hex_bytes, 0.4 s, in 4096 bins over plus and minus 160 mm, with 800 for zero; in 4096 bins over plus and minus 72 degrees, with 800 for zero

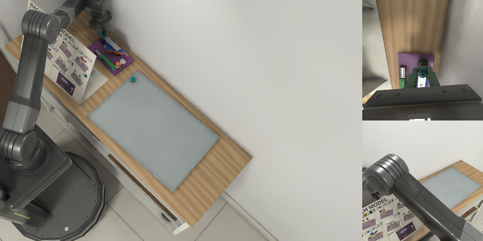R -232 1437 1038, 0 100 0, 57 0 82, 26. Base. Camera 2376, 10 92 37, 99 -11 0

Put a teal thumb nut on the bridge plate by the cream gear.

7F782B7FE7FE802CE5FFF800800800
